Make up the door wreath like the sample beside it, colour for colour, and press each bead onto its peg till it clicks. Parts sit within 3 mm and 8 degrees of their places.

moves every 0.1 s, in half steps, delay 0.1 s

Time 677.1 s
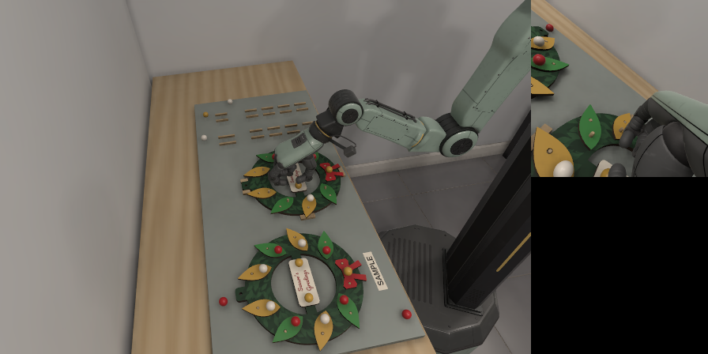C546 R511683417494600499402494481013t522534628i523579631m508552589r487549579e623659438

R502510500
R502514500
R500516502
Rt501499502
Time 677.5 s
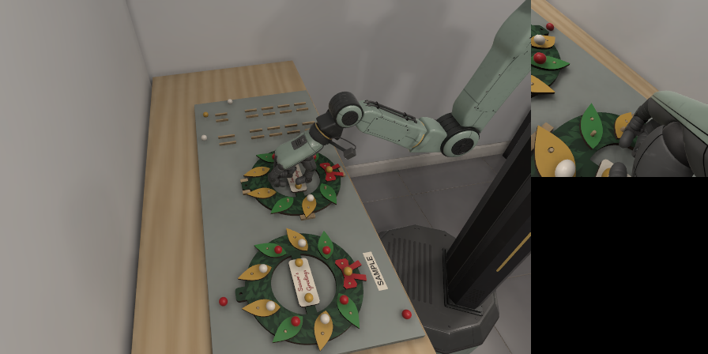C546 R511684417493600499402493481012t522535627i523579631m508552590r487549579e624659438

R498514500
Rt501499503
hold
R500510500t501498504
R503494496
R508476487t500497504
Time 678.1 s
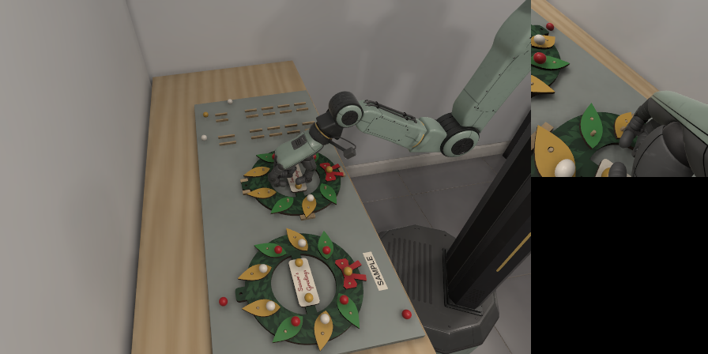C546 R511684417493600499402493481011t522535628i523579631m508552590r487549579e624659438

R527472462
R545478437500500500500t500500499
R556490422t500501498
R556498416500500498500t500501498
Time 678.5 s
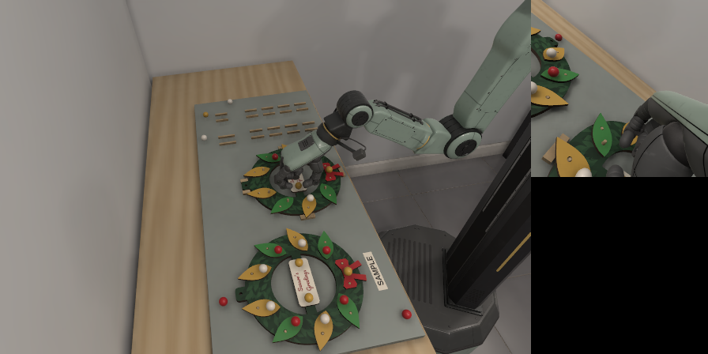C546 R517679409494600499402493481014t523532631i523579631m508552590r487549579e626659437

R559502414
R559500414
R558500416
R558500416498498498500
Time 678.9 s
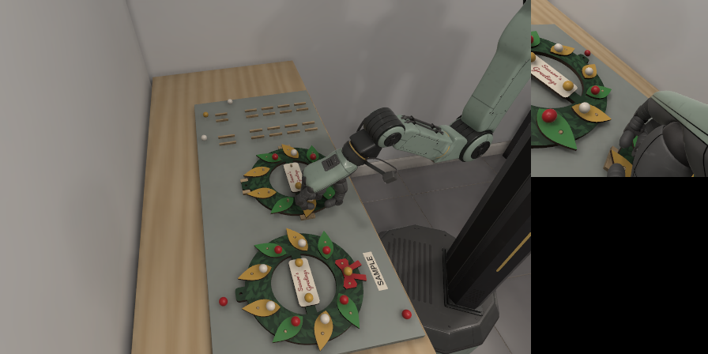C546 R530679391494600499402494482013t523533629i523579631m508552590r487549579e633660435

R559500414499498496500
R559500414
R559500414500500498500
R558502416
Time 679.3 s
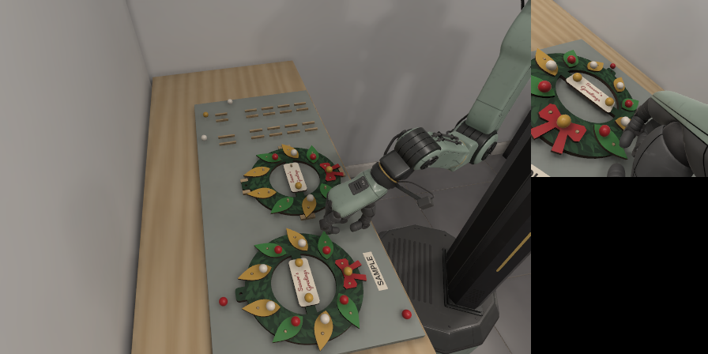C546 R543679372495600499402495481013t523533629i523579631m508552590r487549579e635660432

R559500414498500498500
R559500414499500496500
R558500416
R556500418
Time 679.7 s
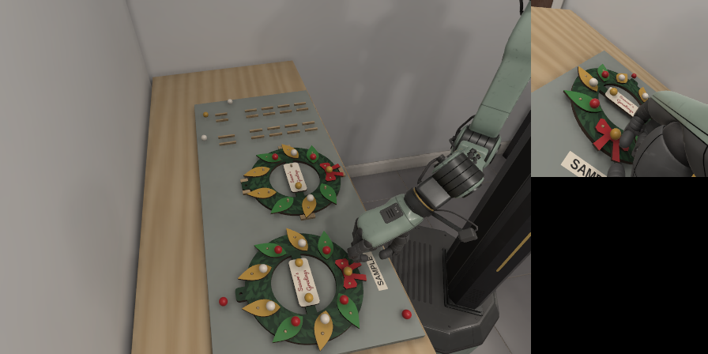C546 R557679353496600500402496482013t523533629i523579631m508552590r487549579e634659425

R551500425
R545502438500498498500
R532510455
R521518469498500498500
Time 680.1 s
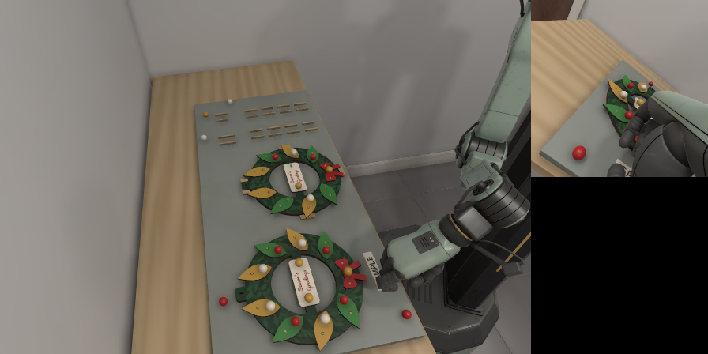C546 R567679338497600500402497482013t523533629i523579631m508552590r487549579e634658417

R511512484498500498500
hold
hold
hold
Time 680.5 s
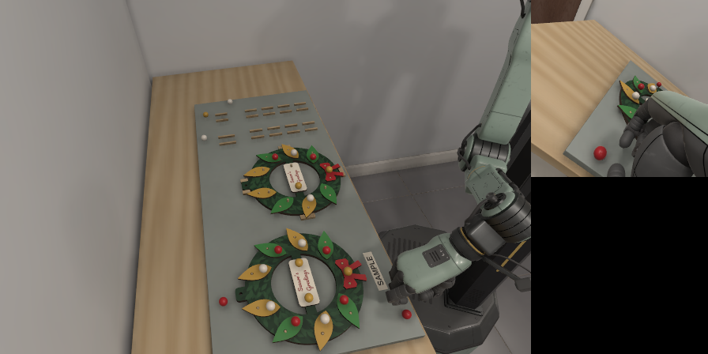C546 R571682332498600500402498481013t523533629i523579631m508552590r487549579e634657415

hold
hold
R492510488
R488522476
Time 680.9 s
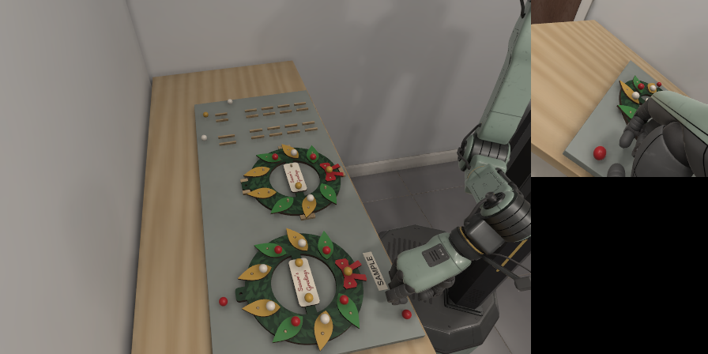C546 R571682332498600500402498481013t523533629i523579631m508552590r487549579e634657415

R489528478
R494530487
R497526495
R500522500
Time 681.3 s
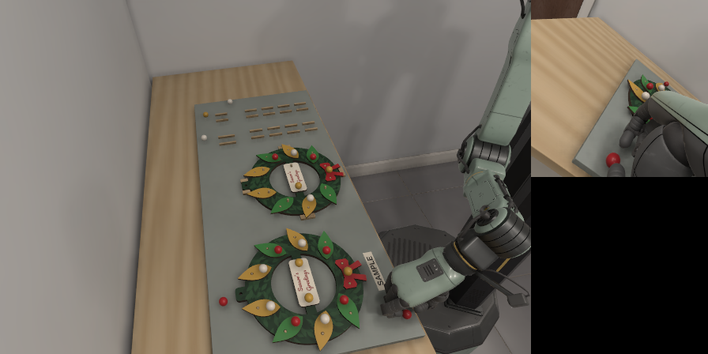C546 R569687328498600500402498481013t523533629i523579631m508552590r487549579e633656413

R502520502
R500518500
R500510500
R500506500i500501500
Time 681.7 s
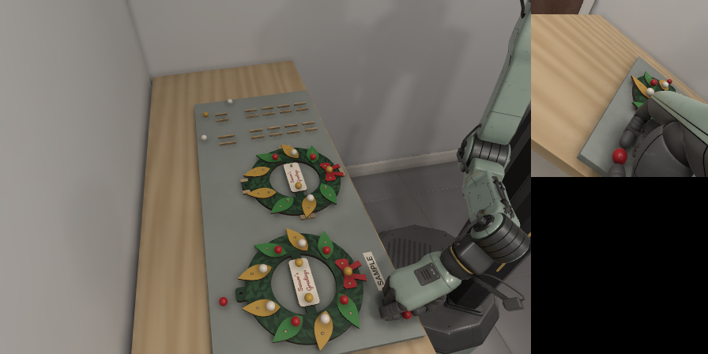C546 R569692328498600500402498481013t522533629i523579630m508552590r487549579e633657414

hold
R500506500
Rt500502500i500499500
Rt500505500i500496500
hold
Ri500496500
Ri500496500
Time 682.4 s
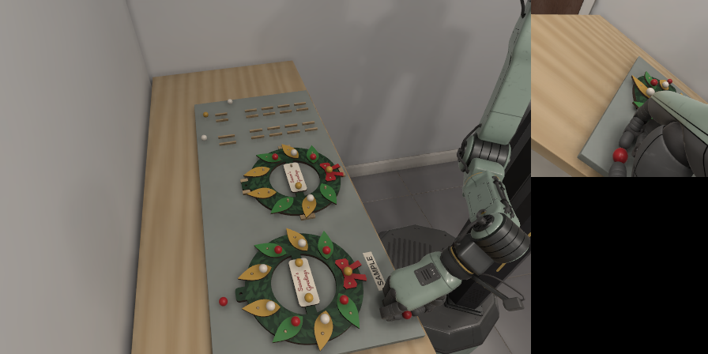C546 R569692328498600499402498481009t522536628i524576630m508552590r487549579e633657414

Ri500496500
Rt500503500i500496500
Rt500499500i500500501
Rt500501499i500499499m500500498r500500499
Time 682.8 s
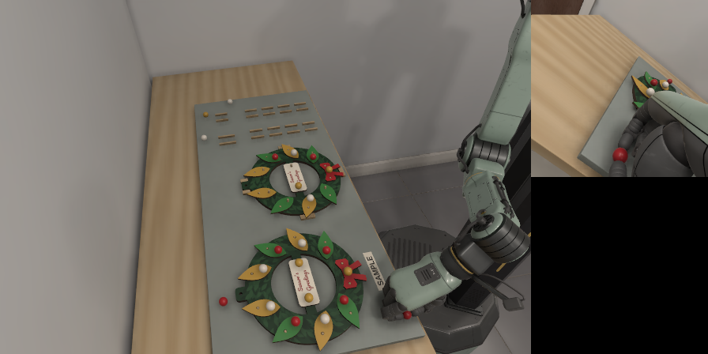C546 R569692328498600499402498481006t522537629i524573630m508552590r487549579e633657414

Rt501503499i501497499m500499496r500500496
Rt501503499
Rt501504499m500500496r500500496
Ri500497499m500500496r500500497
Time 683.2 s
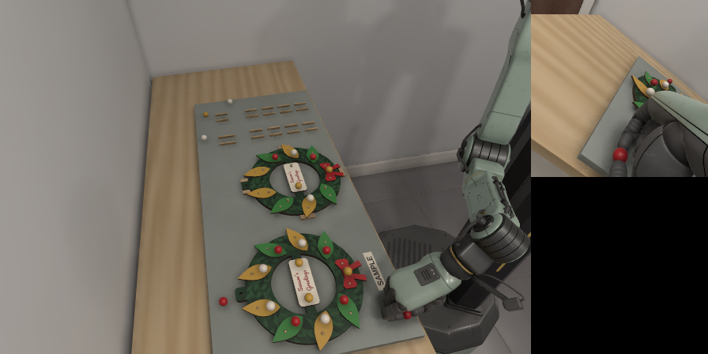C546 R569692328498600499402498481005t522537628i525572630m508551586r487549576e633657414

Rm500500496r500500497
Rm500500496r500501497
hold
R500496500m500500496r500501497
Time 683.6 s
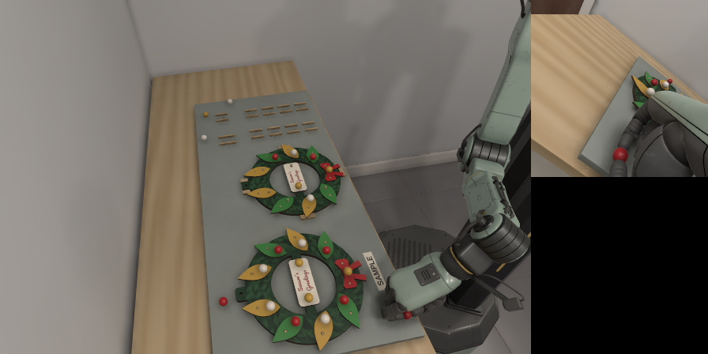C546 R569692328498600499402498481005t522538628i524572629m508552581r487549572e633657414

R500484502
R497464506i501496499m500501497r500501497
R496450513
R485450540
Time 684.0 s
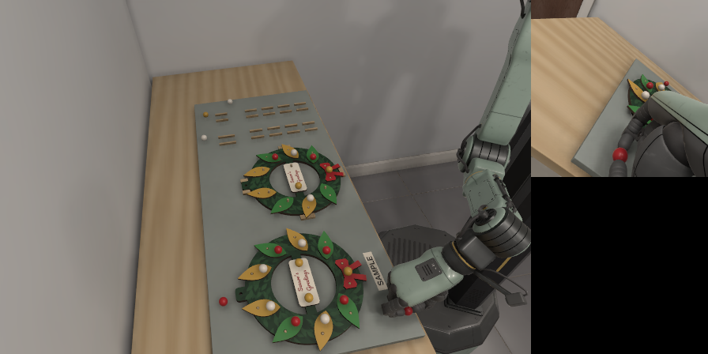C546 R569688328498600500402498481005t522538628i524572630m508552577r487550569e633657413

R474456571t500504499m500502499r500501499
R467474592
R463492601
R460500605
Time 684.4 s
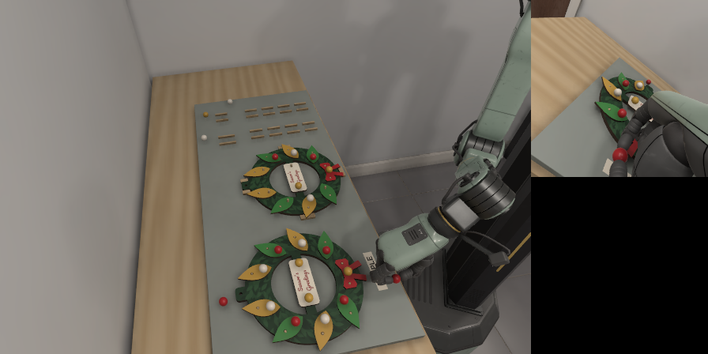C546 R563679345498600499402498481006t522538628i525572630m508554576r487552567e633658420

R463502603
R463502601
R463500603
R463500603
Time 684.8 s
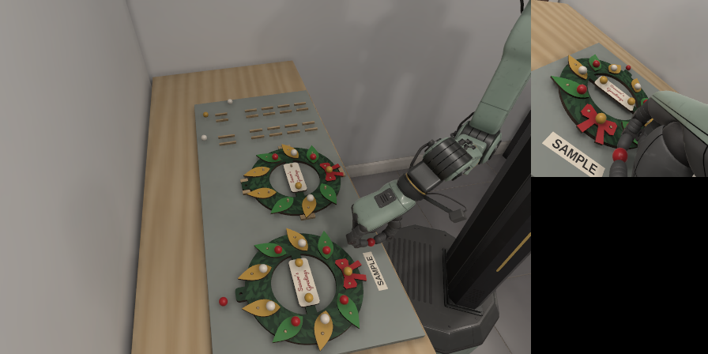C546 R554679368498600499402498481006t522538628i525572630m508554576r487552567e637660432

R463500603
R461500603
R463502601
R463500601
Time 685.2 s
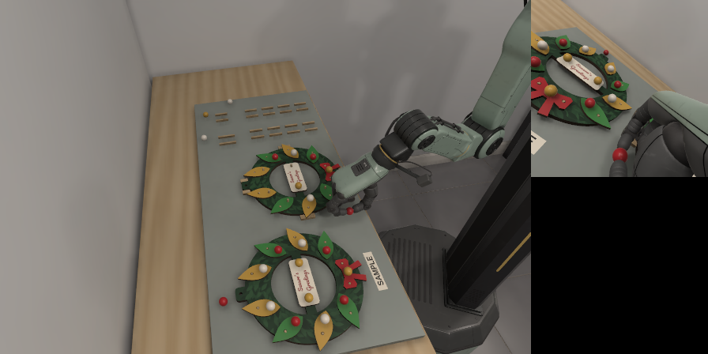C546 R545679391498600499402498481006t522538628i525572630m508554576r487552567e642661439

R463502601
R467508592
R471516576
R482528550
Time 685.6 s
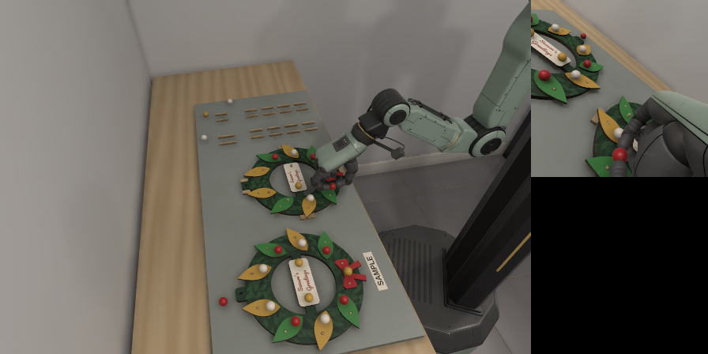C546 R538680412498600499402498481006t522538628i525572630m508554576r487552567e643661440

R489534527
R496524510
Rt502504499
hold
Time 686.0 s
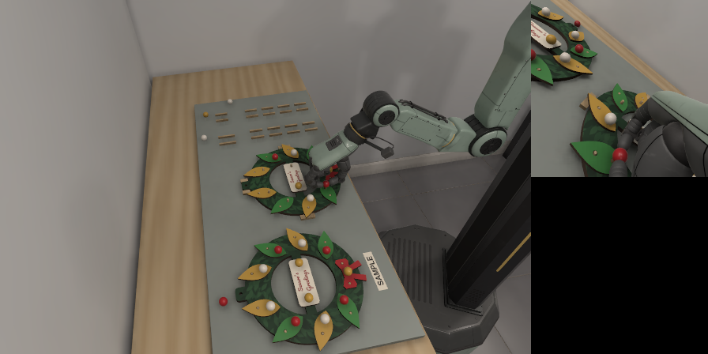C546 R536686417498600499402498481006t522538628i525572630m508554576r487552567e644661440

hold
hold
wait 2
R500502502
R500504502
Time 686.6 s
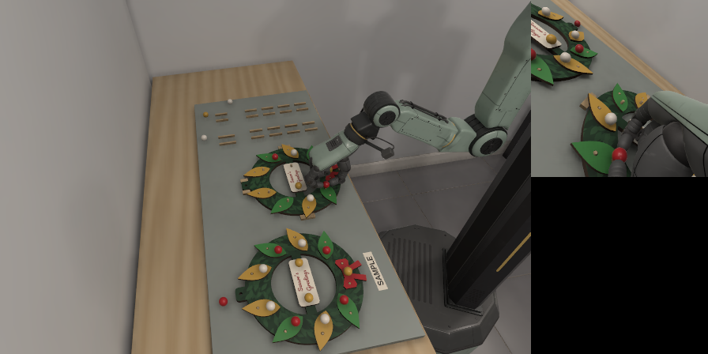C546 R536686417498600500402498481006t523538628i525572630m508554576r487552567e644661440

R500506500
R500506500
R500508500
R500508500
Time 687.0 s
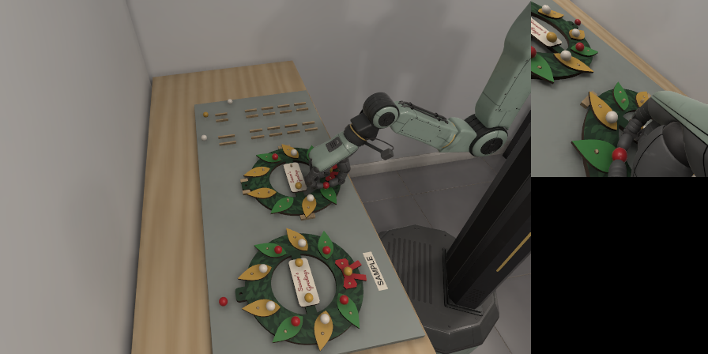C546 R536687418498600500402498481006t523538628i525572630m508554576r487552567e645661441

hold
R500502500
hold
hold
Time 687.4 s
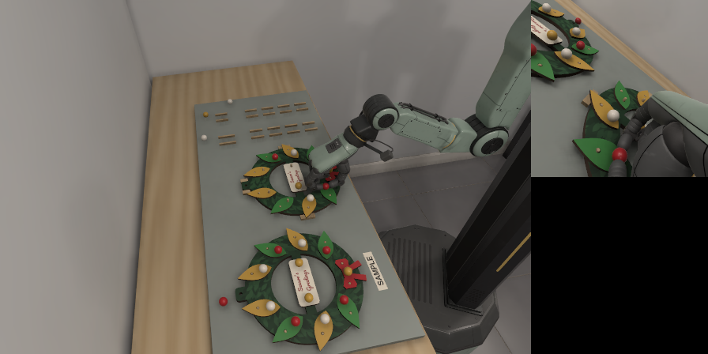C546 R536688418498600500402498481006t523538628i525572630m508554576r487552567e645661441

Rt500503499i500497499
Rt500501500i500499500
Rt500499500i500501500
hold
